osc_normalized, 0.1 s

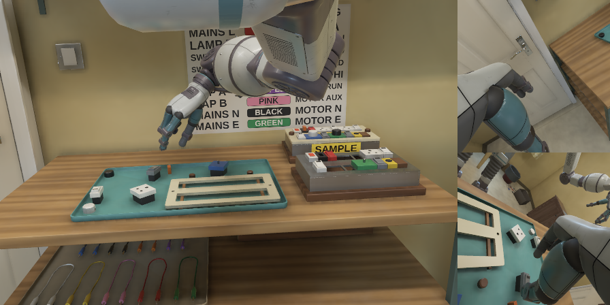R 783 -65 115, 12 38 -92, -81 58 14, 36, tips 21 20 153, 21 97 155, 8 54 93. L 460 575 291, 0 1 -100, -100 0 0, 119, tips 21 14 152, 30 -130 154, 6 -130 154. Base. Camera -235 -196 396, 95 -2 -30, -3 -100 -4

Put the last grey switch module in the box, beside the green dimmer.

[0.023, 0.097, -0.030, 0.003, -0.061, 0.116, 0.40, 0.000, 0.000, 0.000, 0.000, 0.000, 0.000, 0.000, 0.000, 0.000, 0.000, 0.000, 0.000, 0.000, 0.000, 0.000, -1.00, 0.000, 0.000, 0.000, 0.000, 0.000, 0.000, 0.000, 0.000, 0.000, 0.000, 0.000, 0.000]
